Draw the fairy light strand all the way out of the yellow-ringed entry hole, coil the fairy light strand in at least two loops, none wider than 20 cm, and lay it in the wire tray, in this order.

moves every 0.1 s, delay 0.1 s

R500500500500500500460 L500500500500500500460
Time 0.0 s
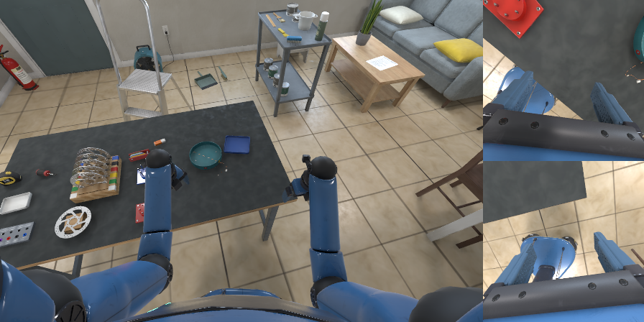C554 R551683342492599513598505521094e553652259 L432694352499600508563495578094e442650270

R506501502502497501460 L514499498500499496460
R514502506506492502460 L536498496501498490460
R520503509509489503500 L550497494502498487500
R522504510509489504460 L554495494502498485460
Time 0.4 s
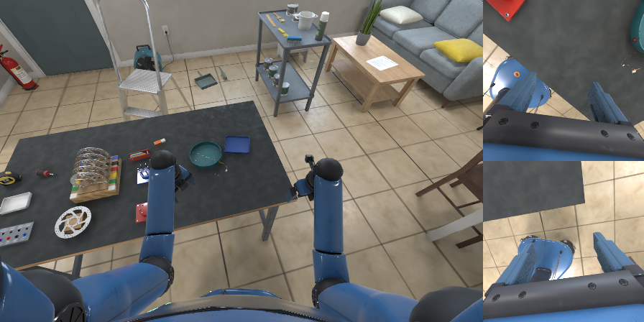C554 R555684343489598518596506529085e554652258 L442693351508599509560488579077e443650268

R522504510509489504460 L554496494501498484460
R521503510510489503460 L553496494501498484500
R520503510510489503471 L553496494501498485500
R520503509509489503500 L553495494502498485500
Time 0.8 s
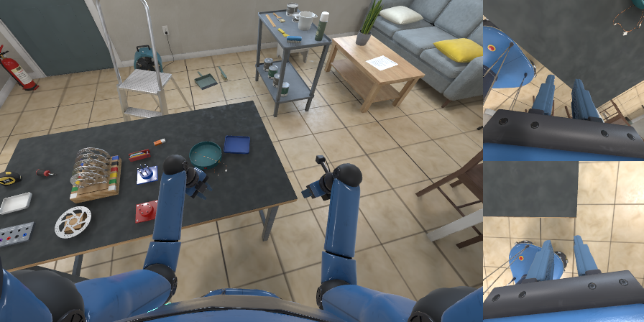C554 R564686348479594529589506546027e556652257 L465691349530595511553473580030e445651264

R521503509509489503500 L553495495502498484500
R521503509509489503500 L553495494502497484500
R521503509509489503500 L553495494502497485500
R520502509509489503500 L552494495501498485500
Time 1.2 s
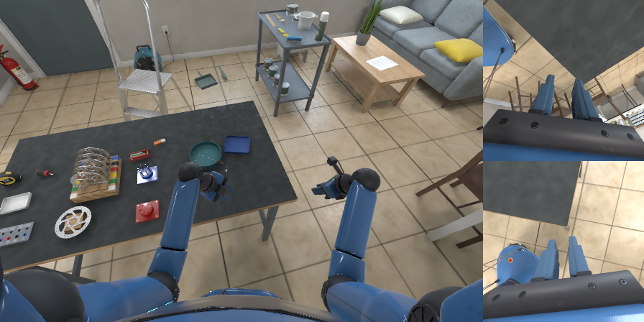C554 R573687352469588536579503561020e560652258 L489690347550585516543460581030e447652260

R515501507507492502500 L552495495501498484500
R506501503503496501500 L552495494502498484500
L552494494502498484500
L551493494502497485500
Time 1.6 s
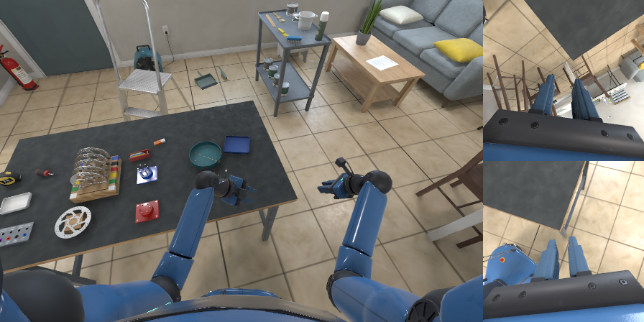C554 R578688354462584540573500569020e563651261 L512687344567572519530450581030e448652257

L551493494502497485500
R500500499 L551494495502498484500
L538495497491491485500
L517497499473480487500
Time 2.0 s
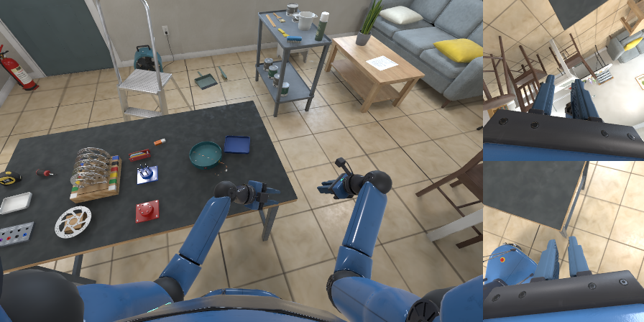C554 R578688354463584540573500569020e563651261 L534685342580555523514445582030e451652257

L503499500462474488500
L499500500459473488500
L499500499459473488500
L500499500459473488500
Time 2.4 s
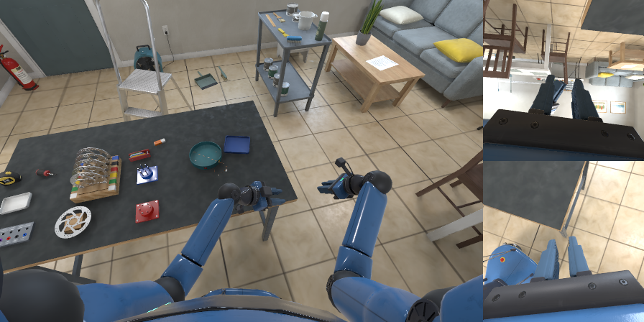C554 R578688354463584540573500569020e563651261 L536685342581553524478491597030e451652257

L500499500458473488500
L500500500458473488500
L500500500459473488500
L500500500459473488500
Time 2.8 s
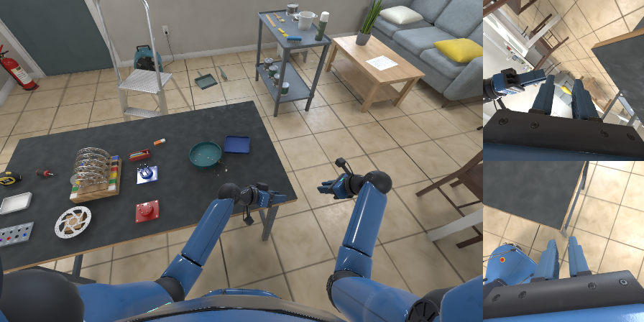C554 R578688354463584540573500569020e563651261 L536685342581553524444559559030e451652257

L500500500458473488500
L500500500458473488500
L500499500459473488500
L500499500459473488500
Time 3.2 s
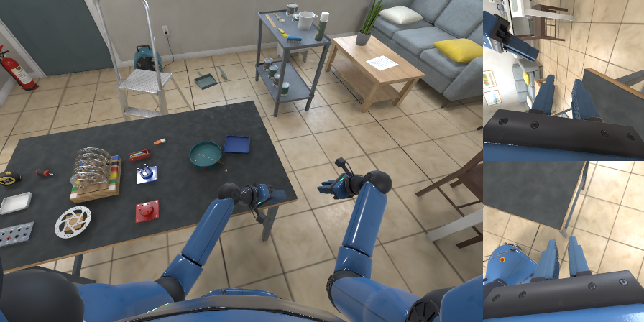C554 R578688354463584540573500569020e563651261 L536685342581553524448585488030e452652257

L500500500459473488500
L500500500459473488500
L500500499458473488500
L500500499458473488500
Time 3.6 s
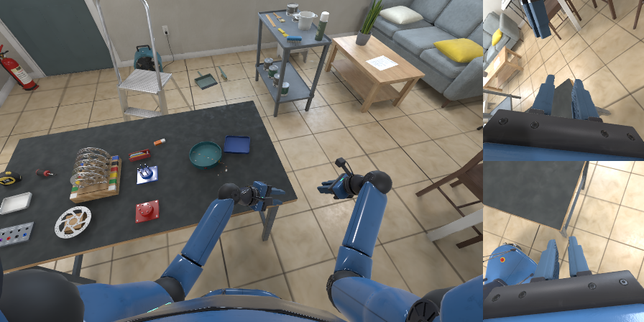C554 R578688354463584540573500569020e563651261 L536685342581553524482562424030e451652257

L500499500459473488500
L500499500459473488500
L500500500470481491500
L500500500486492496500
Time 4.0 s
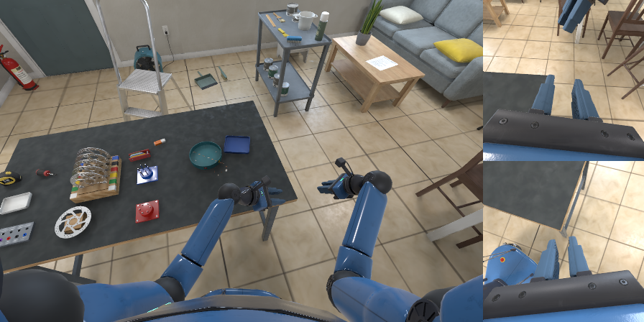C554 R578688354463584540573500569020e563651261 L536684342581553524524506403030e451652257

L500499500497498499500
hold
hold
B502502502
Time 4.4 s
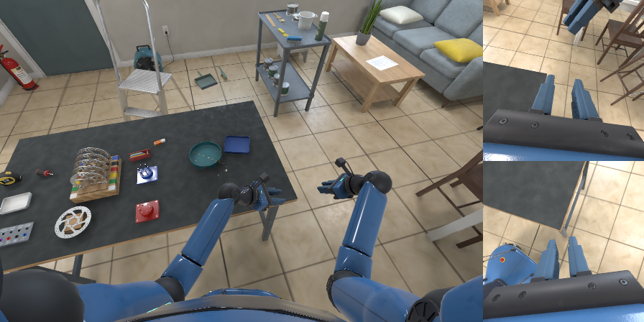C554 R578688354463584540573500569020e563651261 L536684342582553524528500404030e451652257

B506507507
B512513515
L497501502 B518520522
B523526528
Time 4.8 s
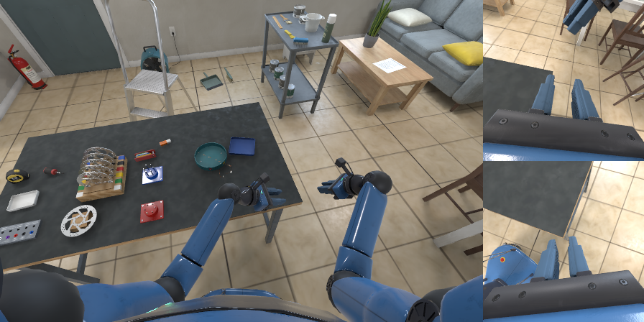C553 R575688358463583540573500568020e560651264 L533684346581553524528500404030e449652261

B527531533
B531534538
B533537540
B533538541
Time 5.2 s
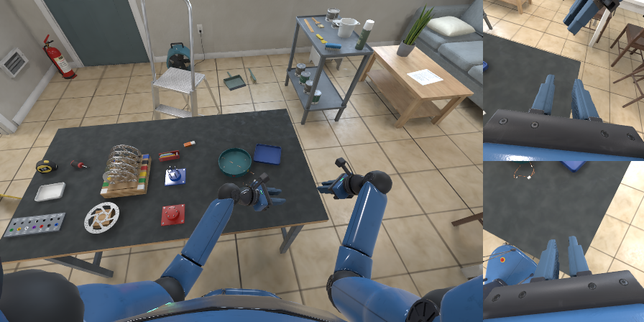C554 R580693357462584539571500570020e569656261 L538690344581553525530500405030e458658256

B532538541
B532536541
B530534538
B527530533
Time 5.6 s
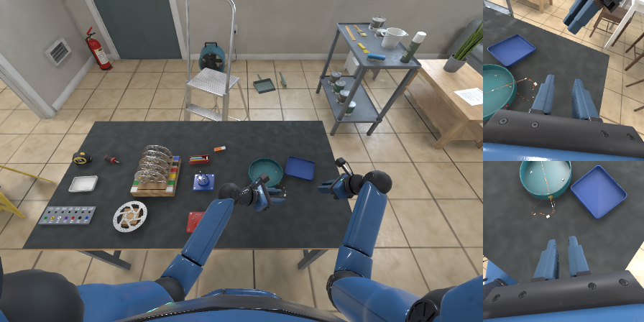C554 R576689359462584539571500570020e566651263 L534685346581553525530500405030e454653258

B523526528
B518520522
B512513515
B506506508
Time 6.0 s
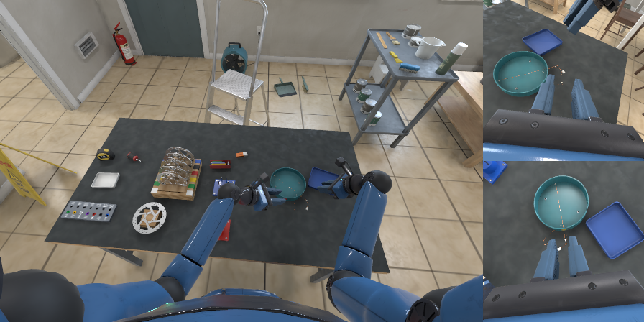C554 R583691357463584540573500568020e569653262 L541688345582553523527500404030e457655259

hold
hold
hold
hold
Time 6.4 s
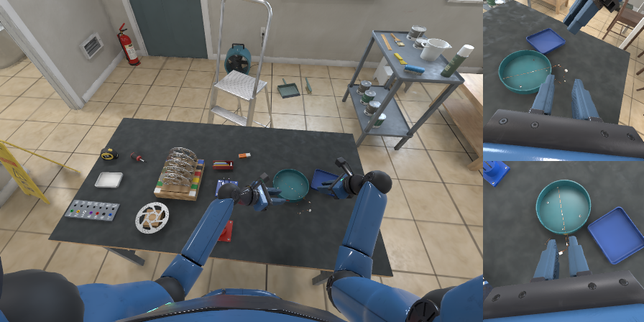C553 R579689355463584541574500567020e562652262 L537685343582553522526500403030e450653260

hold
hold
hold
hold
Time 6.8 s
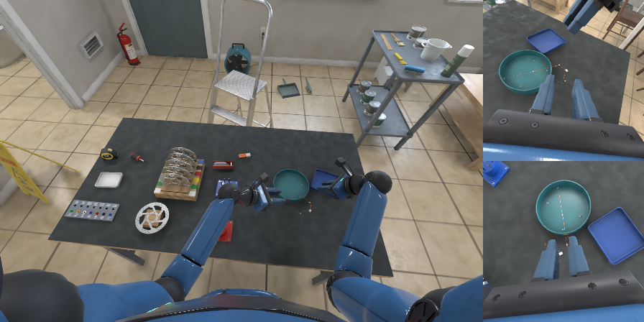C554 R581691352463584540573500568020e566654259 L539687340582553523527500404030e454655256

hold
R500502500 L500502500
R500508500e500508500 L500508500e500508500
R499515500e500517500 L500515500e500517500
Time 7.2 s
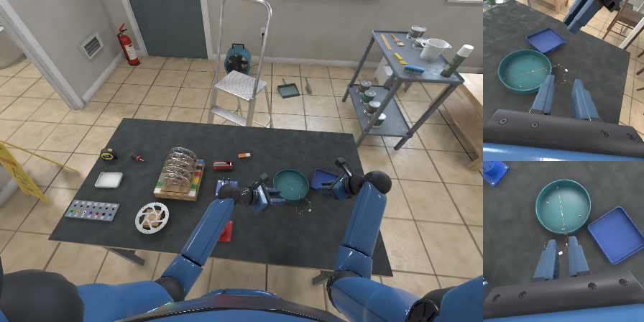C553 R579690355463584541574500567020e562652262 L536686344582553522526500403030e450653260

R500521500e500521500 L500521500e500521500
R500526500e500521499 L500525500e500520500
R500524500e500520500 L500524500e500520500
R500521500e500520500 L500521500e500520500
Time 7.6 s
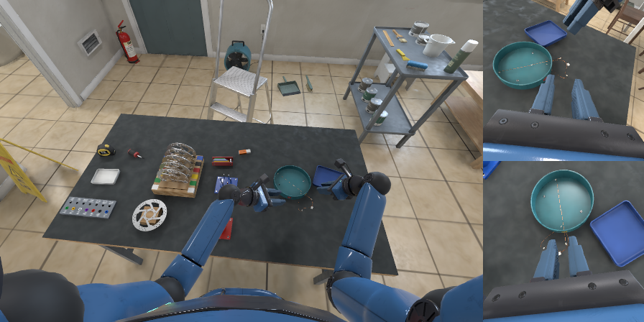C554 R581693354463584540573500568020e565652261 L539689342582553523527500404030e454654258

R500518500e500520500 L500519500e500520500
R500519500e500520500 L500519500e500520500
R500519500e500520500 L500519500e500520500
R500519500e500520500 L500520500e500520500
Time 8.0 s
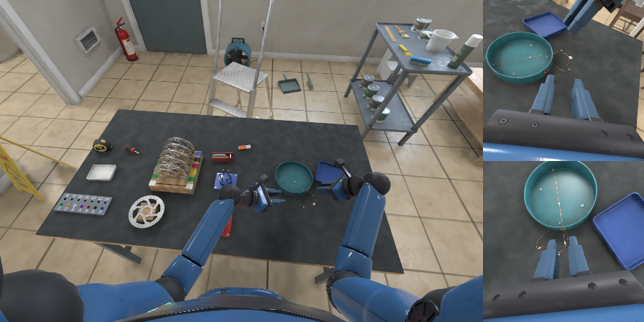C554 R580693356463584540573500569020e565652263 L538689344582553524528500404030e453654259

R500517500e500520500 L500518500e500520500
R500513500e500520501 L500513500e500520500
R500506500e500512501 Le500512499
hold
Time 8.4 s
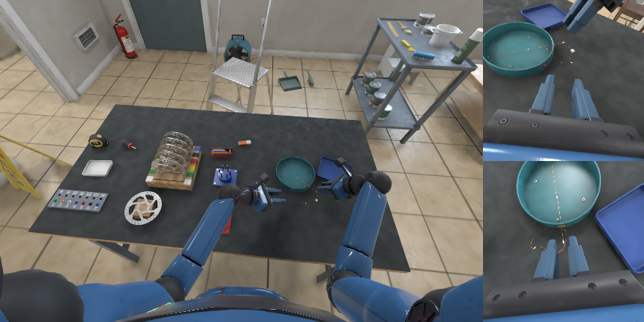C553 R577691357463584540573500569020e562653264 L535687345582553524528500404030e451654260

L499500499
hold
hold
R496506503501500501500
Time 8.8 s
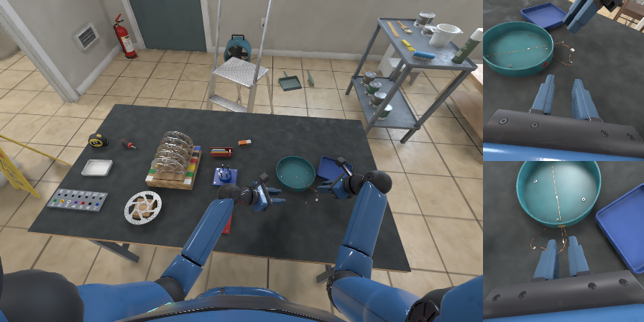C553 R577690357463584540573500569020e563653264 L535686345582553524528500404030e451654260

R492511507501500502500
R491512507501500502500
R493511506
R496511503501500500500
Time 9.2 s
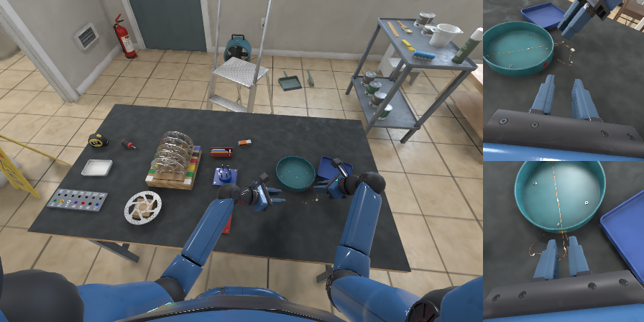C553 R574694360461582541573501569020e562653264 L535687345581553524528500404030e451654260

R498510501501500500500
R499511500
R500510500
hold
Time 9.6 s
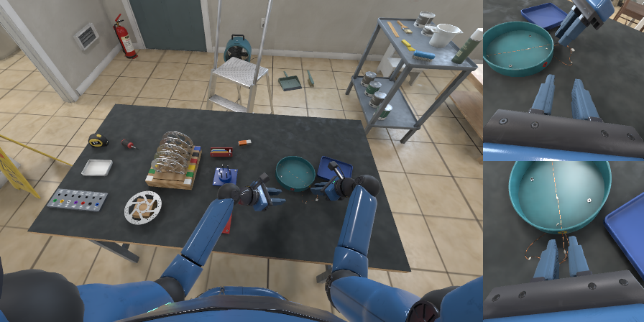C553 R573699361460582541572500569020e562653264 L535687345582553524528500404030e451654260

hold
R500500500
hold
R500500499500500500480
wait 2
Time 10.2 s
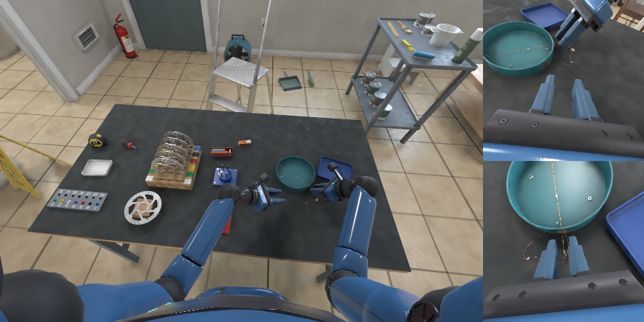C553 R573700360461582541572500569020e562653264 L535687345582553524528500404030e451654260

hold
hold
hold
hold
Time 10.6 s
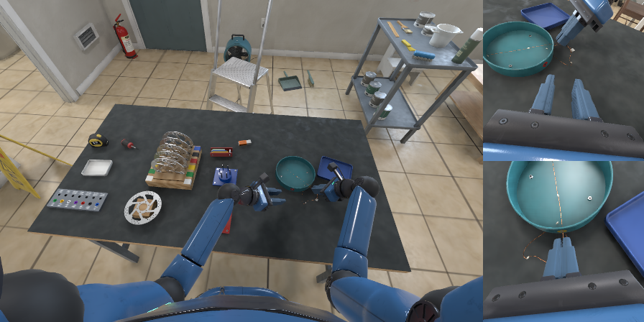C553 R573700360461582541572500569002e562653264 L535687345582553524528500404030e451654260

hold
hold
R507500493
R513499486
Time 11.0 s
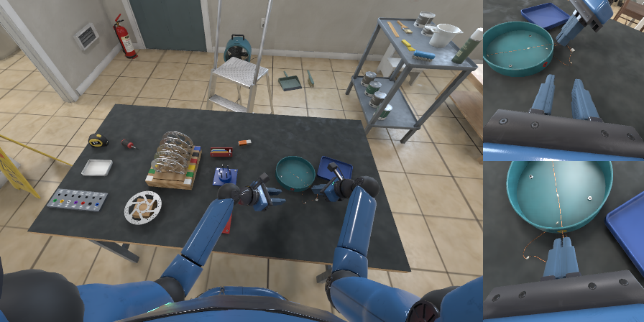C553 R574700360461582541572500569002e562653264 L535687345582553524528500404030e451654260

R516499483
R516500483
R515501483
R515500484
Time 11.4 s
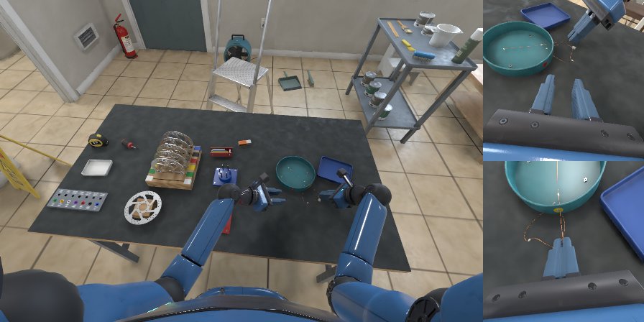C553 R581700353460582542573500569002e562653261 L535687345582553524528500404030e451654260

R515500484
R515500483
R515500483
R514500485
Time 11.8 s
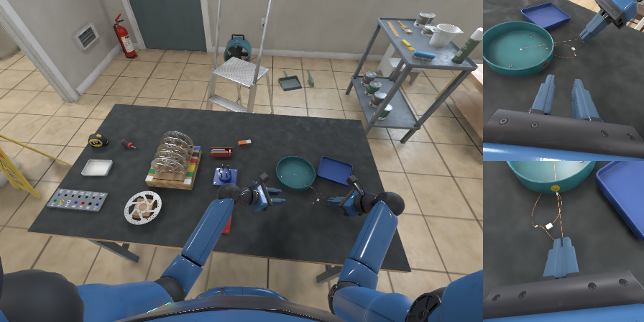C553 R588700345461582542573500569002e562654258 L535687345582553524528500404030e451654260

R509500491
hold
hold
hold
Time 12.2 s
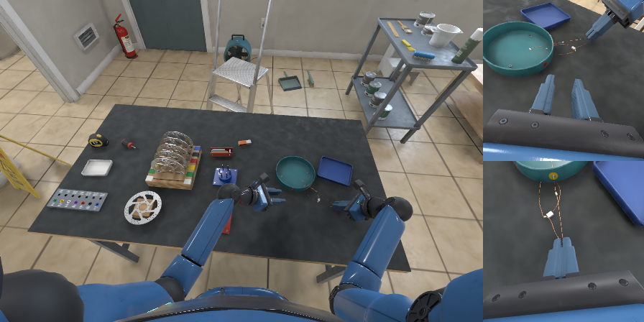C553 R591700342461582542572500569002e563654257 L535687345582553524528500404030e451654260

hold
hold
hold
hold
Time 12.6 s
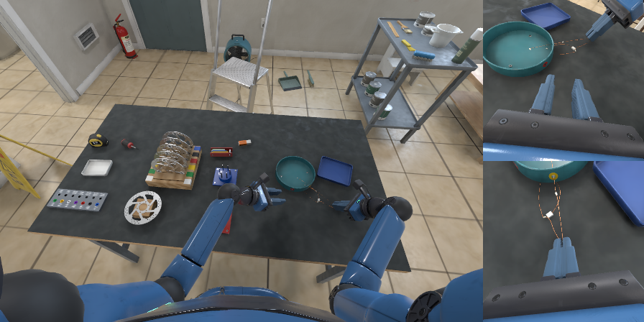C553 R591700342461582541572500569002e563654257 L535687345582553524528500404030e451654260

hold
hold
hold
hold
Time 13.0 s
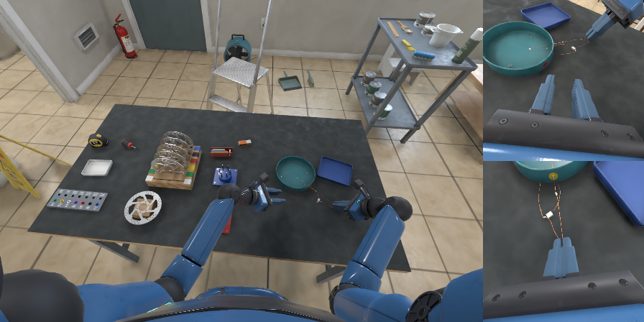C553 R591700342461582541572500569002e563654257 L535687345582553524528500404030e451654260

hold
hold
hold
hold
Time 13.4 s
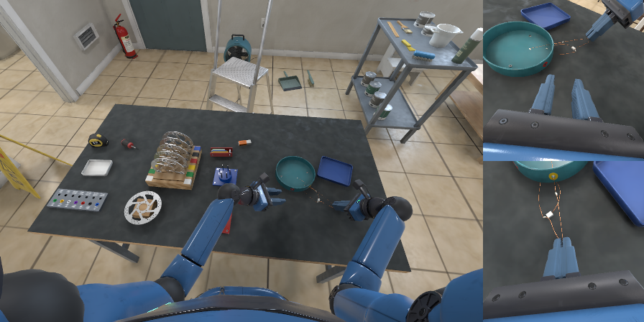C553 R591700342461582541572500569002e563654257 L535687345582553524528500404030e451654260

hold
hold
hold
hold
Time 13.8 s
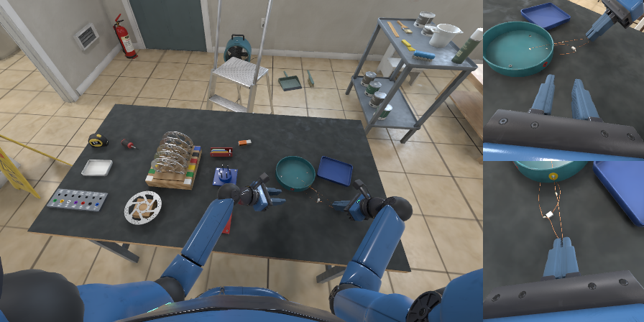C553 R591700342461582541572500569002e563654257 L535687345582553524528500404030e451654260

hold
hold
hold
hold
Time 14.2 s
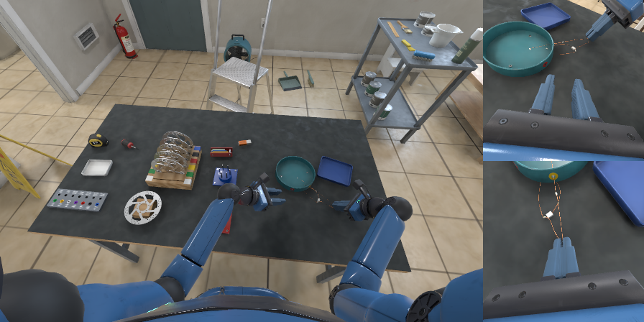C553 R591700342461582541572500569002e563654257 L535687345582553524528500404030e451654260

hold
hold
hold
hold
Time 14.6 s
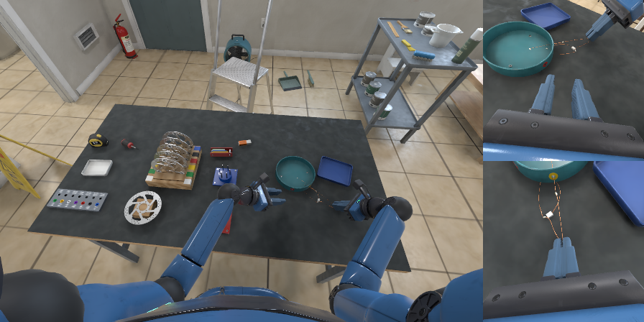C553 R591700342461582541572500569002e563654257 L535687345582553524528500404030e451654260

hold
hold
hold
hold
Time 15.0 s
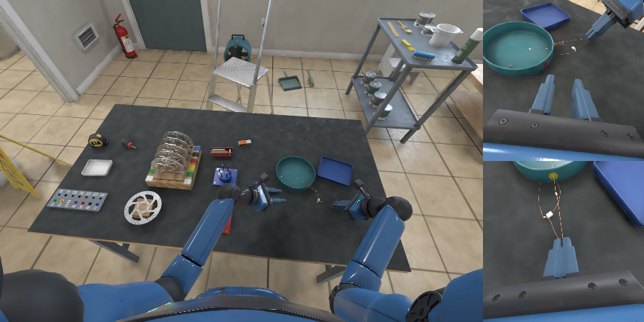C553 R591700342461582541572500569002e563654257 L535687345582553524528500404030e451654260

hold
hold
hold
hold
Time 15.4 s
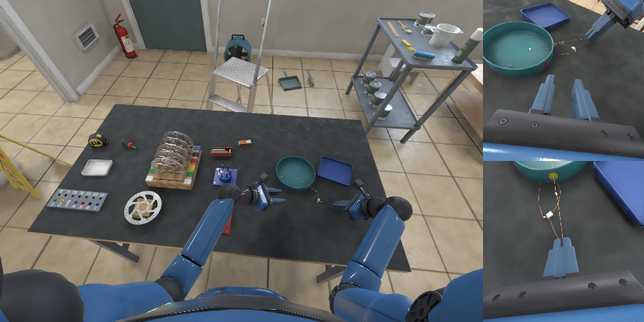C553 R591700342461582541572500569002e563654257 L535687345582553524528500404030e451654260

hold
hold
hold
hold
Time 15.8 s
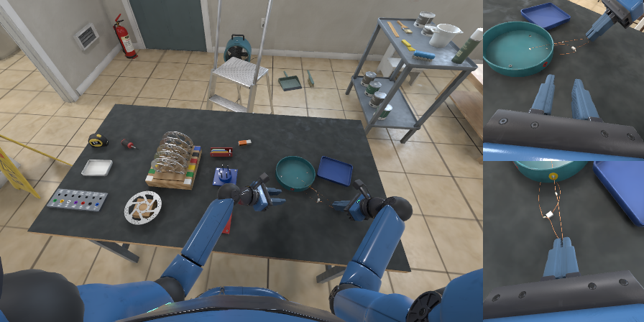C553 R591700342461582541572500569002e563654257 L535687345582553524528500404030e451654260

hold
hold
hold
hold
